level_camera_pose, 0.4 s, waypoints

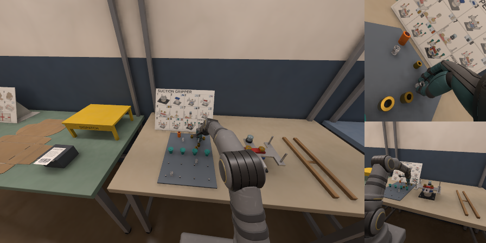R 109 541 584, 0 100 0, -18 0 98, 8, tips 13 26 105, 21 48 106, 5 46 106. Base. Camera 562, 0 57 82, 100 0 0
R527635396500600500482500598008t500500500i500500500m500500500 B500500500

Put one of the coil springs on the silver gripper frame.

R527633396500600500482500598000t502515496i499495498m500495497
